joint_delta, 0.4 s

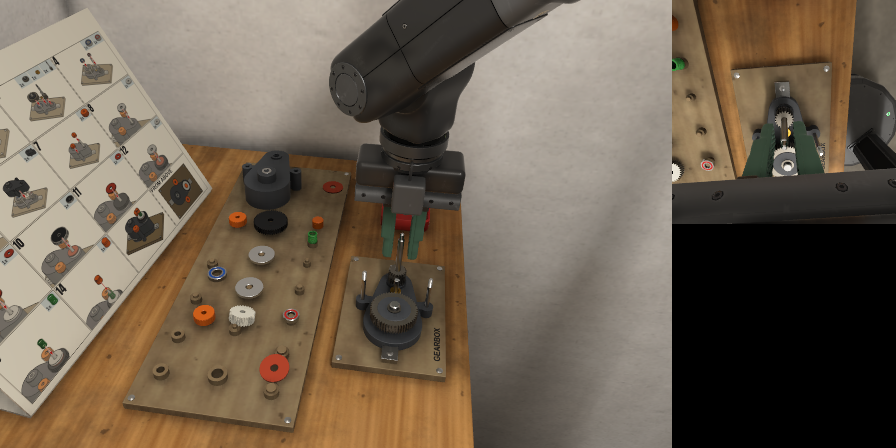R joints -9 36 98 0 46 50, 505 3 72, 0 0 -100, -66 -75 0, 18. Torso joints 495. Camera 128 360 498, 65 -45 -61, -56 -83 2

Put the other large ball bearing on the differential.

R500485496501519500500
